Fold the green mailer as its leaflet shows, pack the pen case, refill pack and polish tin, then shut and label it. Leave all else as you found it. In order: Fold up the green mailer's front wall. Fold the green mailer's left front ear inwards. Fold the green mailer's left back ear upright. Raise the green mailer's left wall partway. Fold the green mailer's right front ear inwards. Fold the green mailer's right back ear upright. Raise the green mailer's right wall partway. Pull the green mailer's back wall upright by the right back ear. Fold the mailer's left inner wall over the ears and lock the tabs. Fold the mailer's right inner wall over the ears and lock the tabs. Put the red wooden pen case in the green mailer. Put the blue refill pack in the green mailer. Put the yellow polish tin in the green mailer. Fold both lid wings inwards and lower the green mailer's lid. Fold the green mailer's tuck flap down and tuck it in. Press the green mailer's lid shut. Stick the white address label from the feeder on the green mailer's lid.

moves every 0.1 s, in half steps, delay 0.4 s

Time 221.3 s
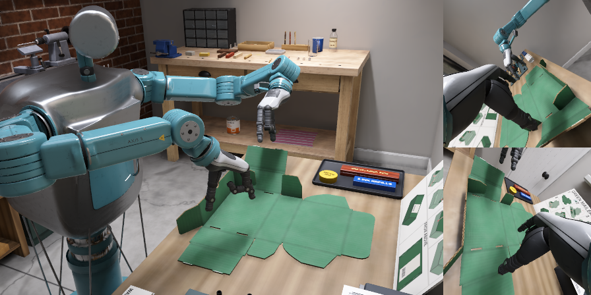C524 R498611441500600500591500542062t515494625i515599625m506543575e413564396 L523599499495594465538534586071t515512623i515395623m506457574e498589586

R488492508501512498500t500502500i500496500 L492504482507500494500t500491501i500504501
R476486517501526498500t500508499i500490499 L485506462511498489500t500485502i500509502
R471482519500530496500t500510498i500488494 L482506452513498488500t500491501i500511501
R473482520500530496500t500510494i500489489 L483508455514498486500t500494500
R474484518501530498500t500510488i501488483 L483508455514498486500t500496500i500505500
R472486517501532498500t501511484 L481510454513498488500i500503500
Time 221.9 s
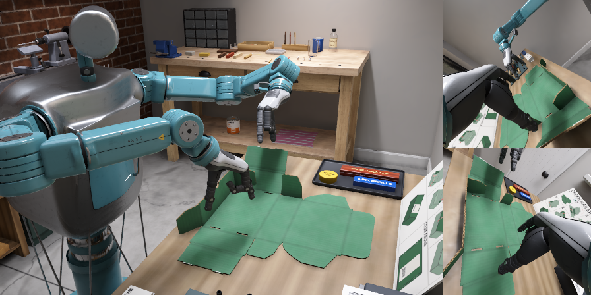C524 R497611442500600500592500539061t515495625i515598626m506543575e413563395 L523599498496594467539532587070t515510623i515395624m506457574e498589585

R469490514501532496500t500506490i500497493 L483516455513498488500t500489501i500511501m500500498
R468494511501530496500t500505493i500499499e492480503 L484522457513498488500t500497500i500503500m500500499
R467498508501530498500t500502499i500499500m500500499 L487530463511500489500t500501500i500499500m500500501
R465502508499530497500t500505499i501495499m500500498 L488536470508500490500m500500501
R464508505499530497500t500500499i500499500m500501500 L491544479507498494500i500498500
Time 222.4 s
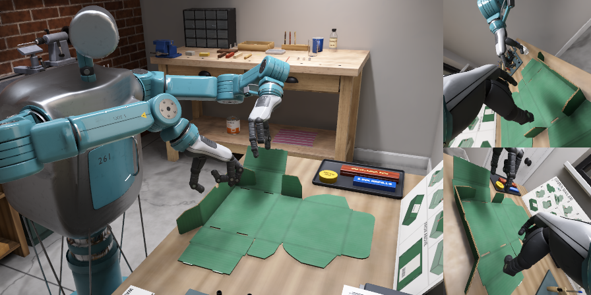C524 R490606447503600499599497511033t516512614i516577609m506543575e409558395 L519601486508598480540515590051t515497624i515408625m506457574e500585575

R463512503501530498500t500503499i500497500m500500499 L494548487504498495500e500512496
R463522503501530498500t500499499i499502501m500500501 L497550492
R464532503501528498500i500502500 L498550499
R476544501501520498500 L502550501
R487552499500512500500e517518500 L502546501
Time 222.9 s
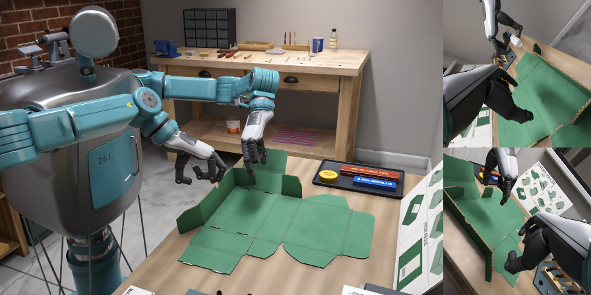C524 R481606449507600498598493482025t516518608i517574607m506543573e408554396 L516610477517598489540503592048t515496625i515410626m506457574e500585567

R494554500e517522505 L500542500
R497554501e513524499 L500536500
R500546500 L500530500
R500536500 L500522500
R503530499 L500520500
